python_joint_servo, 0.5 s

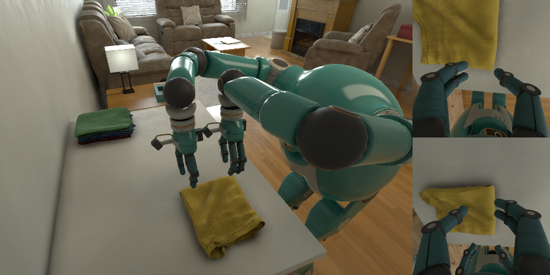R joints 128 39 -78 81 -73 87 -18, 524 31 96, -3 11 -99, -3 -99 -11, 47, tips 0 -33 145, 12 31 147, -12 32 147. L joints 135 47 -82 113 -71 90 1, 400 28 97, 4 12 -99, -4 -99 -12, 47, tips 0 32 145, 12 -32 146, -12 -31 146. Torso joints 367. Base. Camera 663 508 555, -31 -77 -56, -93 37 0
right.servo_j([2.235, 0.681, -1.367, 1.416, -1.276, 1.525, -0.316])
right.gripper.move(0.047)
right.move_thumb(0.000, -0.033, 0.145)
right.move_index(0.012, 0.031, 0.147)
right.move_middle(-0.012, 0.032, 0.147)
left.servo_j([2.361, 0.822, -1.437, 1.974, -1.244, 1.576, 0.026])
left.gripper.move(0.047)
left.move_thumb(0.000, 0.032, 0.145)
left.move_index(0.012, -0.032, 0.146)
left.move_middle(-0.012, -0.031, 0.146)
torso.move(0.367)
base.move(0.000, 0.000, 0.000)

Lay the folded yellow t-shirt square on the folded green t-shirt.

right.servo_j([2.175, 0.739, -1.383, 1.501, -1.313, 1.478, -0.310])
right.move_middle(-0.012, 0.032, 0.146)
left.servo_j([2.321, 0.745, -1.462, 1.954, -1.300, 1.529, 0.070])
left.move_middle(-0.012, -0.032, 0.146)
